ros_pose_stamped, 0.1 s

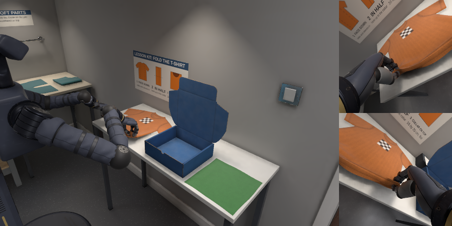R 536 -147 864, 8 0 -100, 100 -2 8, 0, tips 16 46 121, 21 59 125, 4 59 124, -12 54 122, -28 56 109. L 540 90 865, 8 0 -100, -100 2 -8, 0, tips 18 -46 121, 22 -61 126, 4 -56 124, -12 -53 122, -27 -55 109. Base. Camera -116 -1074 1549, 65 62 -44, 69 -72 1
right_pose: {position: {x: 0.5362, y: -0.1468, z: 0.8640}, orientation: {x: 0.712, y: 0.701, z: 0.026, w: 0.029}}
right_gripper: {position: 0.0000}
right_thumb: {thumb_x: 0.0164, thumb_y: 0.0455, thumb_z: 0.1210}
right_index: {index_x: 0.0213, index_y: 0.0586, index_z: 0.1250}
right_middle: {middle_x: 0.0045, middle_y: 0.0587, middle_z: 0.1244}
right_ring: {ring_x: -0.0120, ring_y: 0.0542, ring_z: 0.1216}
right_little: {little_x: -0.0280, little_y: 0.0556, little_z: 0.1095}
left_pose: {position: {x: 0.5401, y: 0.0895, z: 0.8649}, orientation: {x: -0.699, y: 0.714, z: -0.028, w: 0.027}}
left_gripper: {position: 0.0000}
left_thumb: {thumb_x: 0.0178, thumb_y: -0.0465, thumb_z: 0.1214}
left_index: {index_x: 0.0223, index_y: -0.0607, index_z: 0.1259}
left_middle: {middle_x: 0.0044, middle_y: -0.0558, middle_z: 0.1242}
left_ring: {ring_x: -0.0120, ring_y: -0.0528, ring_z: 0.1216}
left_little: {little_x: -0.0275, little_y: -0.0551, little_z: 0.1095}
base: {forward: 0.0000, left: 0.0000, turn_left: 0.000}

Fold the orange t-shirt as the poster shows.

right_pose: {position: {x: 0.5366, y: -0.1467, z: 0.8847}, orientation: {x: 0.712, y: 0.700, z: 0.036, w: 0.038}}
right_thumb: {thumb_x: 0.0188, thumb_y: 0.0693, thumb_z: 0.1079}
right_index: {index_x: 0.0201, index_y: 0.0413, index_z: 0.1181}
right_middle: {middle_x: 0.0046, middle_y: 0.0505, middle_z: 0.1208}
right_ring: {ring_x: -0.0121, ring_y: 0.0541, ring_z: 0.1217}
right_little: {little_x: -0.0279, little_y: 0.0556, little_z: 0.1095}
left_pose: {position: {x: 0.5402, y: 0.0905, z: 0.8849}, orientation: {x: -0.699, y: 0.714, z: -0.037, w: 0.036}}
left_thumb: {thumb_x: 0.0196, thumb_y: -0.0704, thumb_z: 0.1082}
left_index: {index_x: 0.0197, index_y: -0.0402, index_z: 0.1174}
left_middle: {middle_x: 0.0049, middle_y: -0.0499, middle_z: 0.1212}
left_ring: {ring_x: -0.0120, ring_y: -0.0526, ring_z: 0.1216}
left_little: {little_x: -0.0275, little_y: -0.0541, little_z: 0.1095}
